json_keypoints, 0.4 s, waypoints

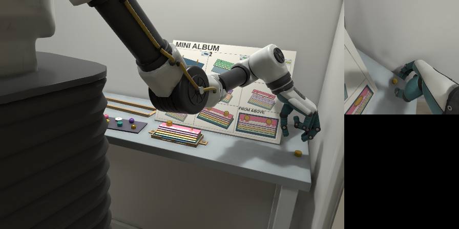R 536 -447 64, 0 0 -100, 21 -98 0, 32, tips 15 23 124, 24 70 125, 6 71 125, -10 40 66, -21 39 60. Base. Camera -273 -552 390, 79 50 -36, 55 -83 4
{"arm": {"points": [535.5, -447.3, 183.7, 530.3, -421.6, 63.7, 541.1, -472.7, 63.7], "thumb": [14.8, 23.2, 123.8], "index": [23.6, 70.4, 125.0], "middle": [6.4, 70.6, 125.2], "ring": [-9.7, 40.3, 66.2], "little": [-21.1, 38.8, 59.8]}, "base": [0.0, 0.0, 0.000]}

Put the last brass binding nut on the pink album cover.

{"arm": {"points": [537.3, -464.3, 136.0, 532.2, -438.7, 16.0, 542.5, -489.9, 16.0], "thumb": [14.9, 22.6, 123.8], "middle": [6.4, 71.4, 125.2], "ring": [-9.7, 40.4, 66.2], "little": [-20.9, 38.7, 59.8]}}
